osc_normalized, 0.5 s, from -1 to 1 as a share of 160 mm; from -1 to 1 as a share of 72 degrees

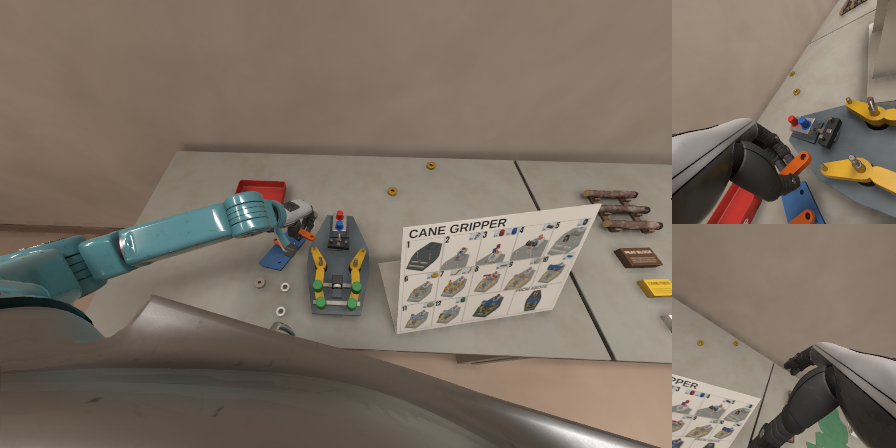R 426 -363 1298, 0 0 -100, 100 0 0, 96, tips 15 -12 123, 21 106 124, 4 106 125. L 403 187 880, 0 0 -100, -97 26 0, 12, tips 15 -33 124, 24 -61 125, 6 -60 125. Base. Head 15 57. Camera 111 18 1427, 52 14 -84, 26 -97 0

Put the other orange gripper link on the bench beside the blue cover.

[0.000, 0.000, 0.000, 0.000, 0.000, 0.000, -1.00, 0.000, 0.000, 0.000, 0.000, 0.000, 0.000, 0.000, 0.000, 0.000, -0.046, 0.351, -0.326, 0.000, -0.003, -0.031, 1.00, 0.000, 0.000, 0.000, 0.000, 0.000, 0.000, 0.000, 0.000, 0.000, 0.000, 0.000, 0.000, 0.000, 0.000]
